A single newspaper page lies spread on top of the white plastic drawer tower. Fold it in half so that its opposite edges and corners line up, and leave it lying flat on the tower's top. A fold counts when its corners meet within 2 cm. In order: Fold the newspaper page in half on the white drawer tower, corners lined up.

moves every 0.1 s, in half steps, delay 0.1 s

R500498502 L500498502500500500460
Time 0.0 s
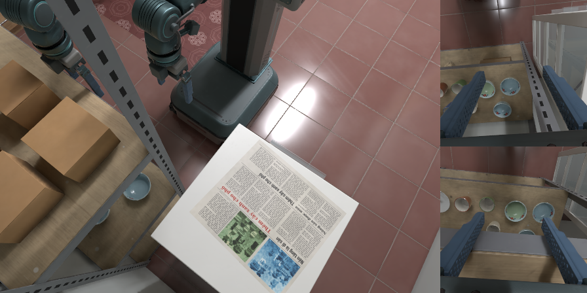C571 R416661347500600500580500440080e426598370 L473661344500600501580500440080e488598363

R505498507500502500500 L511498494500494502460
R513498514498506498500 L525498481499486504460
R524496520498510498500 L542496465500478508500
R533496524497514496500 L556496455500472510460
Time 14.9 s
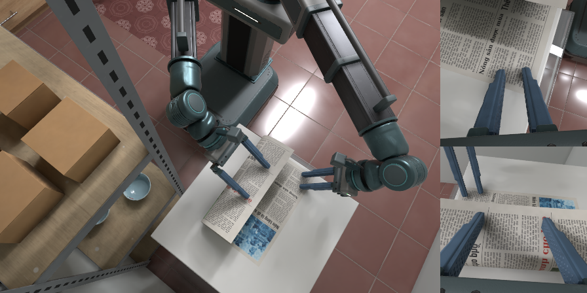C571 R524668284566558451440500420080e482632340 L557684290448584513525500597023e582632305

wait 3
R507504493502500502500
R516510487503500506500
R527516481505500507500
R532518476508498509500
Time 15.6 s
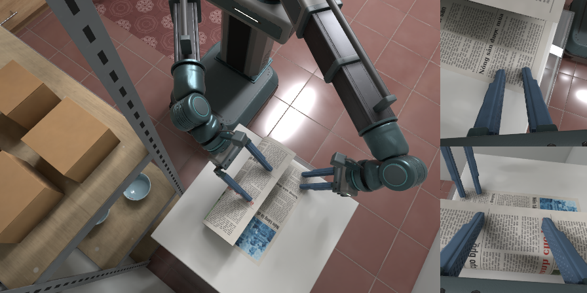C571 R527669282564560452440500420080e484632338 L557684290448584513525500597023e582632305

R535518473506498509500
R535514473505500507500
R531510480505500505500
R521508484
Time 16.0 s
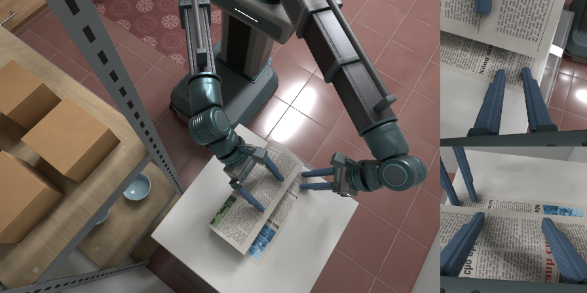C571 R535673276561566456441500419080e494632329 L557684290448584513525500597023e582632305

R511502492
R504500497
R500500500500500500500
hold
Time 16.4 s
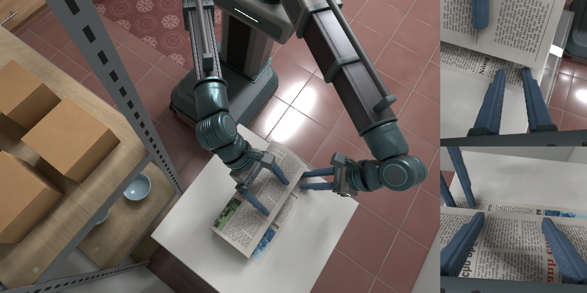C571 R537674275560567456441500419080e496632327 L557684290448584513525500597023e582632305

hold
hold
hold
hold
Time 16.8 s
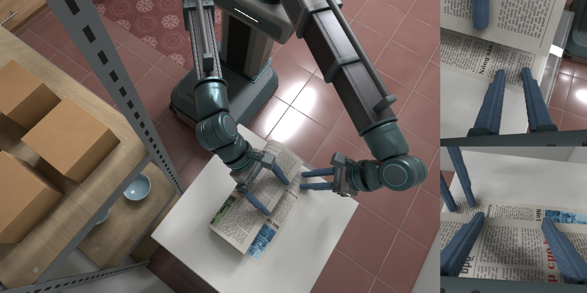C571 R537674275560567457441500419080e496632327 L557684290448584513525500597023e582632305

hold
hold
hold
hold
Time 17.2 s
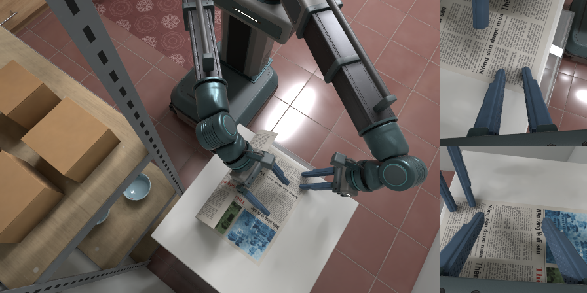C571 R537674275560567457441500419080e496632327 L557684290448584513525500597023e582632305

hold
hold
hold
hold
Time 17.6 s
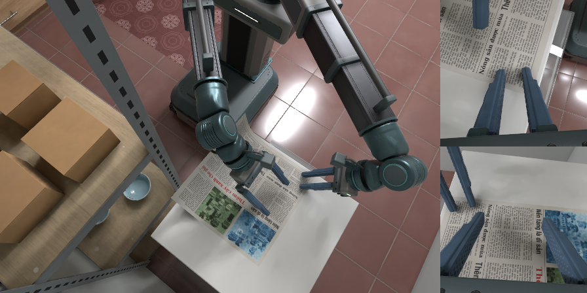C571 R537674275560567457441500419080e496632327 L557684290448584513525500597023e582632305

hold
hold
hold
hold
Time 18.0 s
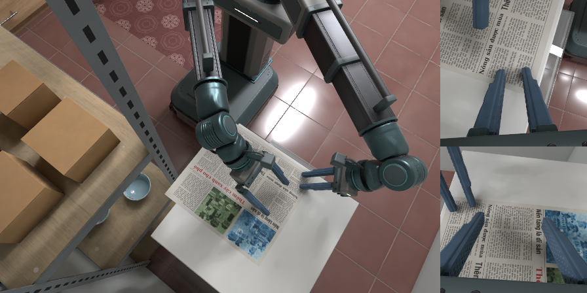C571 R537674275560567457441500419080e496632327 L557684290448584513525500597023e582632305

hold
R494500501
R478502514
R457502531500500502500
R436506547503502504500
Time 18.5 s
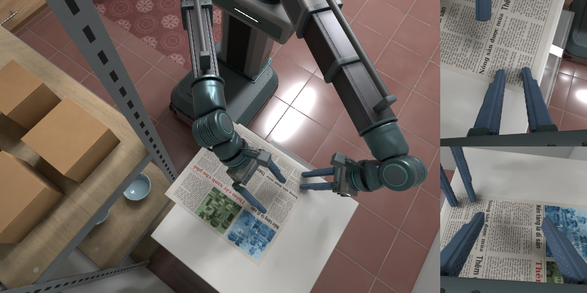C571 R534674278560568457441500419080e494632329 L557684290448584513525500597023e582632305

R420508558503502504500
R412510564503500506500
R412512562505500507500
R414514561507500507500
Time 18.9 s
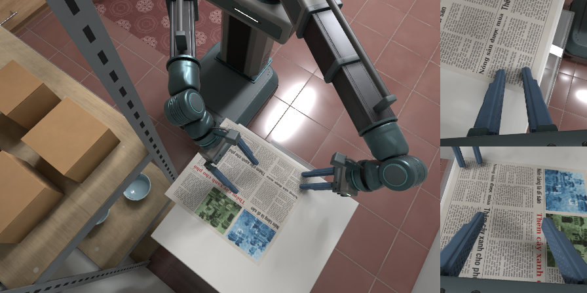C571 R516676291557571458441500420080e481632341 L557684290448584513525500597023e582632305

R414516561508500509500
R416518561506500511500
R420520558508500511500
R425522553511500512500
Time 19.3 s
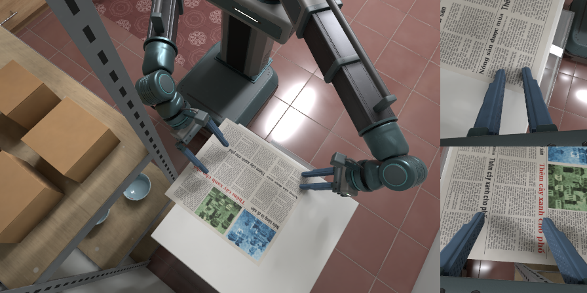C571 R497679304552576461441500420080e468632352 L557684290448584513525500597023e582632305

R436526547511500516500
R453530533514500520500
R469534520517500523500
R487528507516500521500
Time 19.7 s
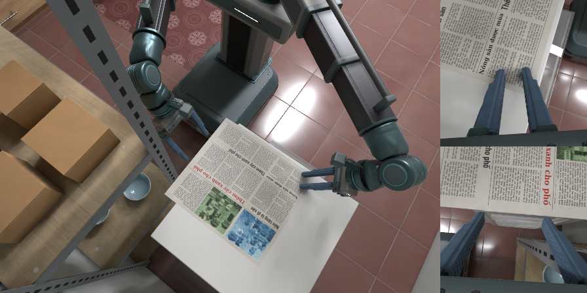C571 R484686314539587471441500420080e462632357 L557684290448584513525500597023e582632305

R498520500513500516500
R502512498508500509500
R500504500503500504500
hold
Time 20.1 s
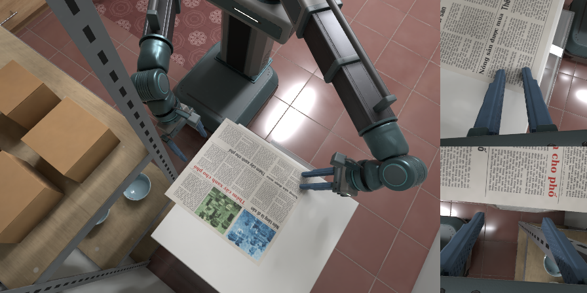C571 R484689314532592476440500420080e465632354 L557684290448584513525500597023e582632305

hold
R512498489498500498500
R527496481497500496500
R534486475491500487500
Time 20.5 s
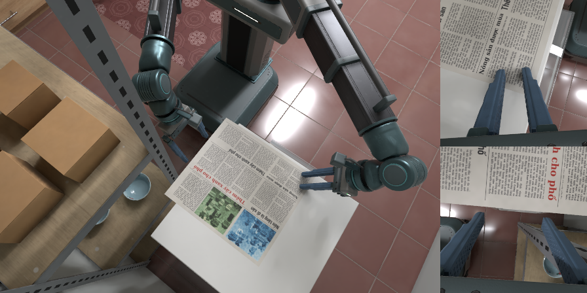C571 R486689313533591475441500420080e466632354 L557684290448584513525500597023e582632305

R535474473486500478500
R535464473481500473500
R537458470478500472500
R543456467481500473500
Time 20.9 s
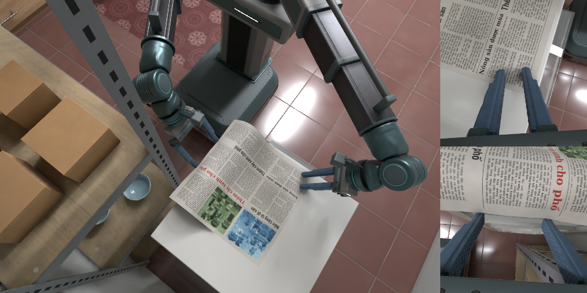C571 R494683307547581466441500420080e466632353 L557684290448584513525500597023e582632305

R547458467483500477500
R548460464484500479500
R548462464486500480500
R548466464489500484500
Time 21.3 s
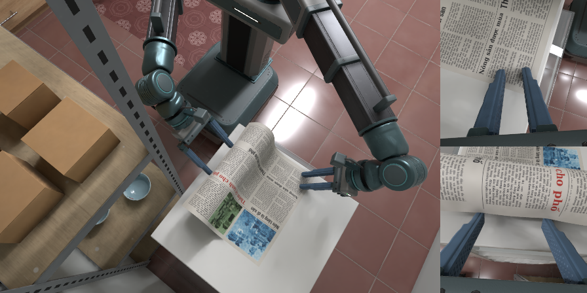C571 R504674299559567456441500420080e468632352 L557684290448584513525500597023e582632305

R548468462489500486500
R550474462491500487500
R552482464494500491500
R550494462497500496500
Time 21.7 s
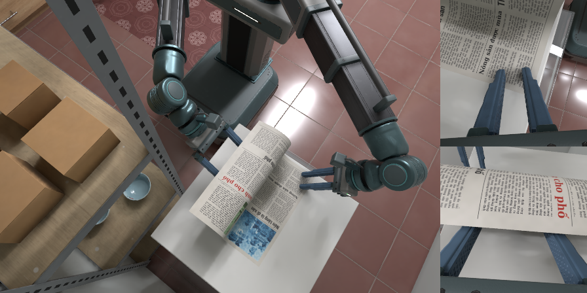C571 R515668291566558452441500420080e473632347 L557684290448584513525500597023e582632305

R548504464500500502500
R539512470503500506500
R526514479505500507500
R512510489
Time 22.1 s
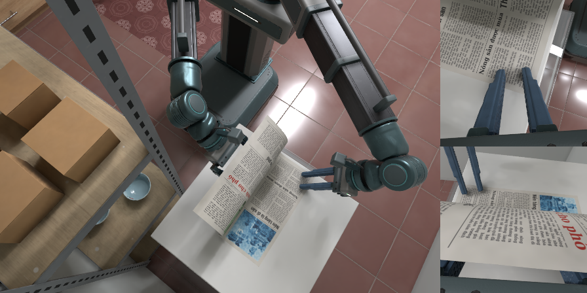C571 R525669284564560452441500419080e482632340 L557684290448584513525500597023e582632305

hold
R500500500
hold
hold
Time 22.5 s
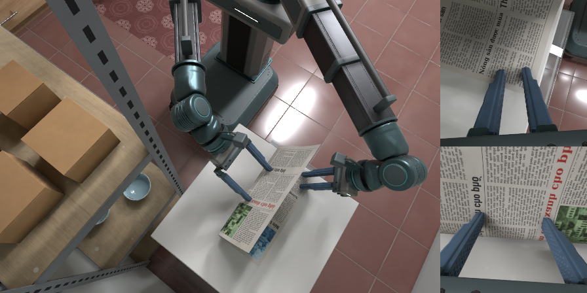C571 R526670283564561453441500420080e484632338 L557684290448584513525500597023e582632305

hold
hold
hold
hold
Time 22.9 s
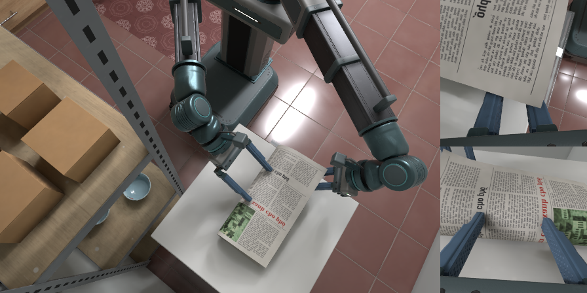C571 R526670283564561453441500420080e484632338 L557684290448584513525500597023e582632305

hold
hold
hold
hold
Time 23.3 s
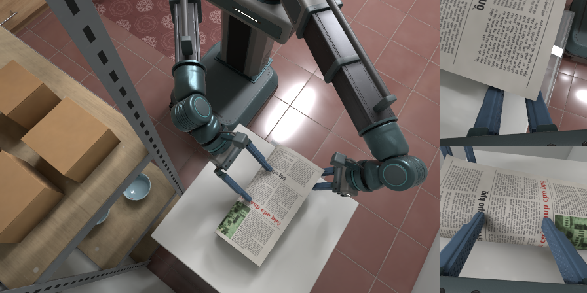C571 R526670283564561453441500420080e484632338 L557684290448584513525500597023e582632305

hold
hold
hold
hold
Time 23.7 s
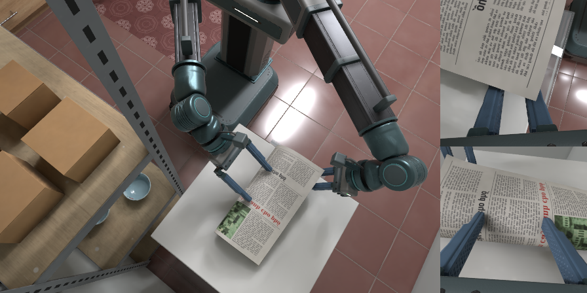C571 R526670283564561453441500420080e484632338 L557684290448584513525500597023e582632305

hold
hold
R500506500503500504500
R500514500505500507500
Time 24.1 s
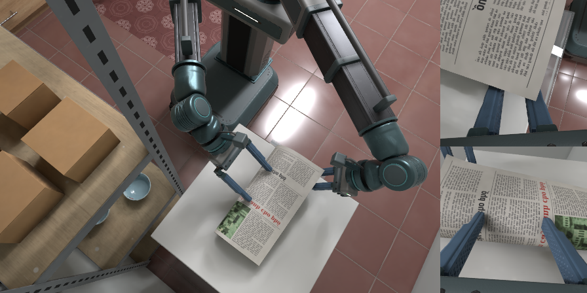C571 R526671283563562453441500419080e485632337 L557684290448584513525500597023e582632305

R500520500508500511500
R498526502509500513500
R496528503511500514500
R494528503511500514500
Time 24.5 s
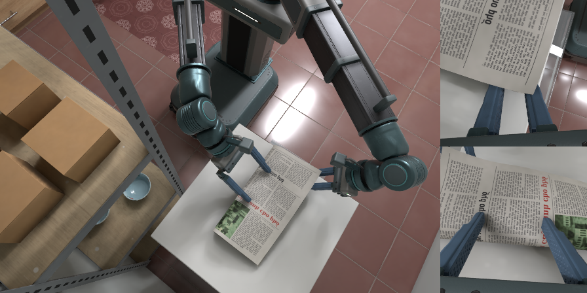C571 R526675284558569457441500419080e487632336 L557684290448584513525500597023e582632305

R494522503509500513500
R494516503506500509500
R496510501505500505500
hold
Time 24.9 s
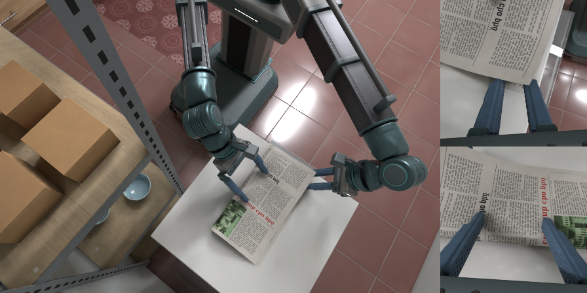C571 R525680284552577462441500419080e490632333 L557684290448584513525500597023e582632305

R500500500
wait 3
R504500497
R507500495 L494500503500500500500
R509500494500498500500 L494494503501500504500
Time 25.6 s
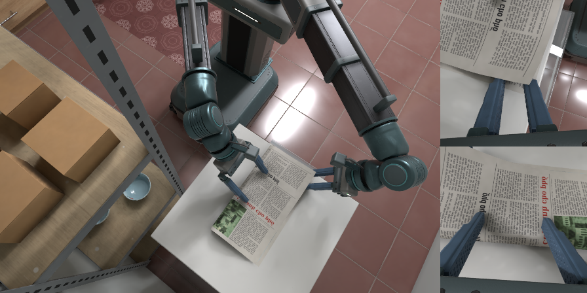C571 R525680284552577462441500419080e491632332 L557684290448584513525500597023e583632305

R507498495 L500486500502500510500
R504496497 L520482488502508512500
L542480476504512511500
L546474473505500513500
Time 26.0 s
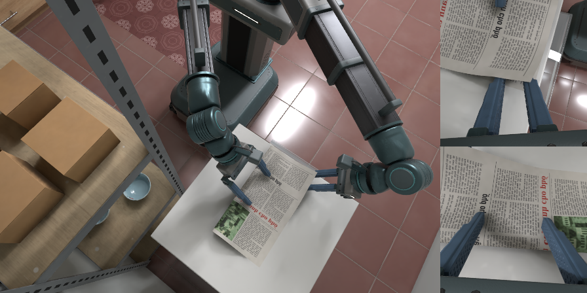C571 R527680283552577463441500419080e491632331 L558683288444581516528500596023e586632302

L539470478503486518500
L522472490503480516500
L509478496502482512500
L502488500501488506500
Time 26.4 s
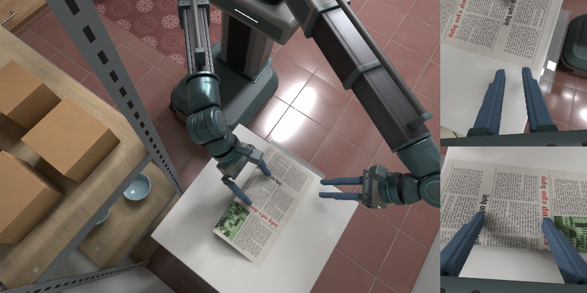C571 R527680283552577463441500419080e491632332 L567678283433573513520500598023e600632298

hold
L498496502500500500500
hold
hold
hold
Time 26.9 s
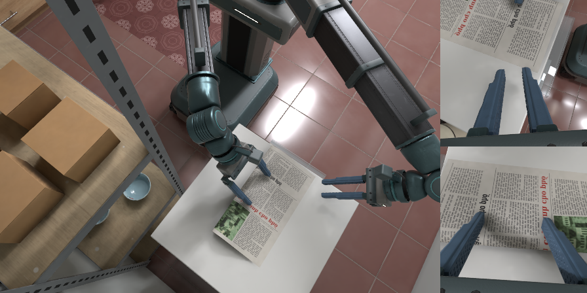C571 R527680283552577463441500419080e491632331 L567677283431572512517500599023e600632299

L485498507500506498500
L468502512499510496500
L457508519498510492500
L455512521496510489500
L465518519495506485500
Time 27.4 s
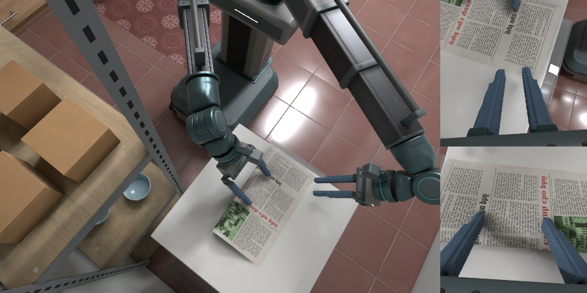C571 R527680283552577463441500419080e491632332 L561679285435574515522500598023e594632299

L478522514494502481500
L489518508495500483500
L497512505498500488500
L498504502498500492500
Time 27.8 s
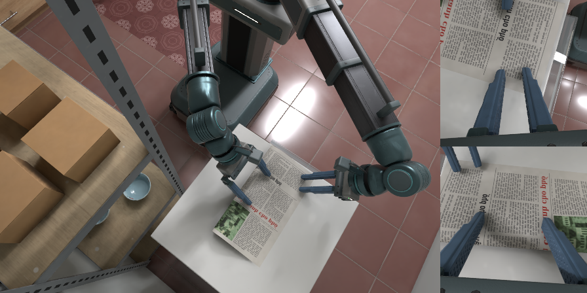C571 R527680283552577463441500419080e491632331 L555684288446583514525500597023e582632303

L500500502
hold
L500498502500500500500
hold
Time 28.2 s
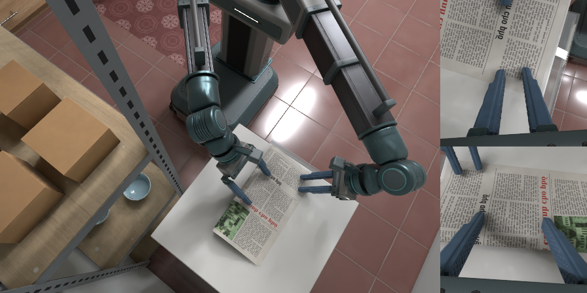C571 R527680283552577463441500419080e491632331 L555684288447584514525500597023e582632303

R500494502498502498490
R498484502495506493490
R496474501489512488490
R493466497487518484500
